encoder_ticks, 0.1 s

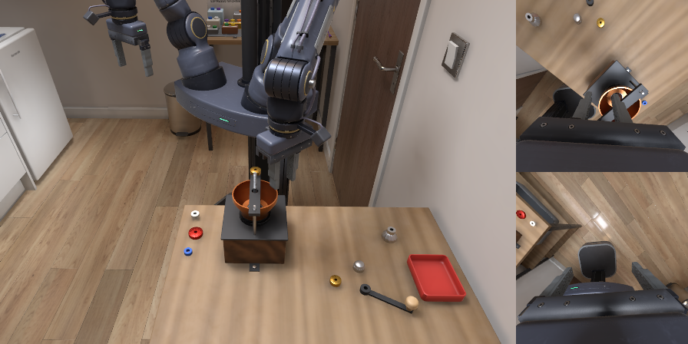R joints -4 17 33 106 -26 74 47, 367 -87 1129, 0 0 -100, 0 -100 0, 110. L joints 40 21 14 94 -27 59 -118, 413 450 1022, 0 0 -100, 97 -25 0, 37. Torso joints 584. Base. Camera 924 778 1500, -63 -49 -61, -61 79 0
2006,2245,2418,3254,1747,2885,2580,110,2501,2283,2210,3119,1738,2721,701,37,584,0,0,2048

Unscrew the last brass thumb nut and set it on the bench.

2007,2245,2418,3254,1747,2885,2580,110,2493,2242,2275,3193,1722,2723,483,37,584,0,0,2048
